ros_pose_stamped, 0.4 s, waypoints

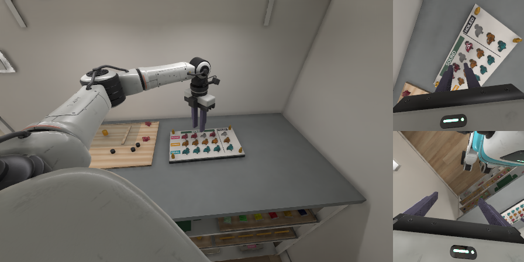R 293 -232 383, 0 0 -100, 0 100 0, 128. L 533 417 75, 1 1 -100, -4 -100 -1, 34. Base. Head 43 39. Camera 133 58 486, 57 53 -63, 68 -73 0
right_pose: {position: {x: 0.2927, y: -0.2316, z: 0.3829}, orientation: {x: -0.001, y: -1.000, z: -0.001, w: 0.000}}
right_gripper: {position: 0.1280}
left_pose: {position: {x: 0.5327, y: 0.4173, z: 0.0750}, orientation: {x: -1.000, y: 0.018, z: -0.003, w: 0.004}}
left_gripper: {position: 0.0340}
base: {forward: 0.0000, left: 0.0000, turn_left: 0.000}
head: {pan: 0.750, tilt: 0.681}

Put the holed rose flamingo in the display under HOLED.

right_pose: {position: {x: 0.2925, y: -0.2314, z: 0.3831}, orientation: {x: -0.001, y: -1.000, z: 0.000, w: 0.000}}
left_pose: {position: {x: 0.4145, y: 0.5306, z: 0.0770}, orientation: {x: -0.976, y: 0.219, z: -0.001, w: 0.002}}
base: {forward: -0.0001, left: 0.0000, turn_left: 0.000}
